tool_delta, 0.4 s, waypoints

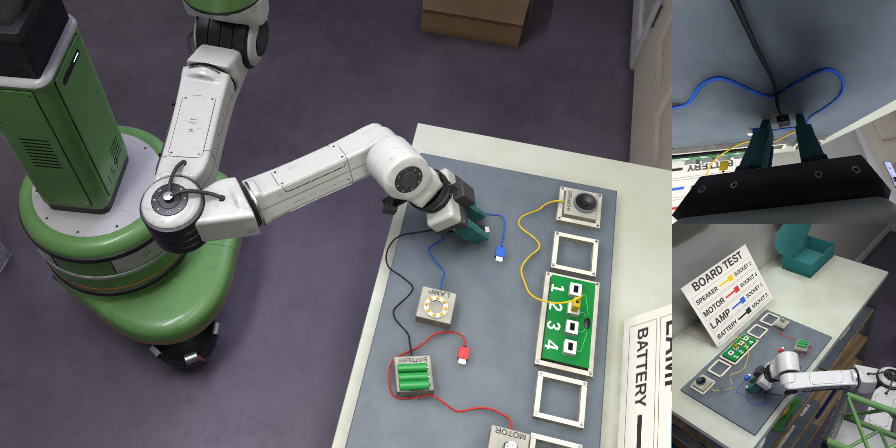R 225 1043 671, 65 76 2, -2 0 100, 33. Camera 1075, -1 84 54, 100 2 0

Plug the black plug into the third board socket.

R500500500500500500467
